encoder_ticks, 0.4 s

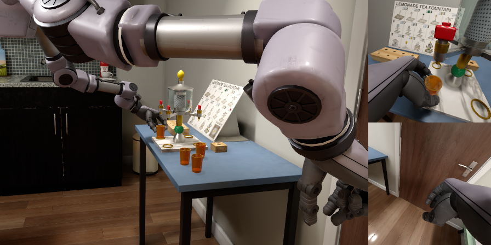R joints 37 58 37 80 -73 -45, 467 -707 237, 3 26 -96, 100 2 4, 19, tips 14 30 125, 22 64 125, 5 63 125, -11 40 66, -27 38 60. L joints 15 33 59 73 -37 3, 559 479 63, 31 -58 -75, -88 -48 1, 46, tips 15 -15 125, 23 -77 126, 5 -76 125, -12 -42 57, -28 -40 52. Torso joints 618. Base. Camera 160 -1033 440, 32 92 -21, 95 -32 3
2472,2703,2465,2962,1221,1541,19,14,30,125,22,64,125,5,63,125,-11,40,66,-27,38,60,2215,2421,2720,2878,1628,2078,46,15,-15,125,23,-77,126,5,-76,125,-12,-42,57,-28,-40,52,618,0,0,2048

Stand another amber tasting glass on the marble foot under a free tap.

2471,2703,2465,2963,1221,1541,19,14,30,125,22,64,125,5,63,125,-11,40,66,-27,38,60,2130,2494,2841,2901,1621,2156,58,15,-11,125,24,-83,126,5,-83,125,-12,-40,65,-28,-39,58,618,0,0,2048
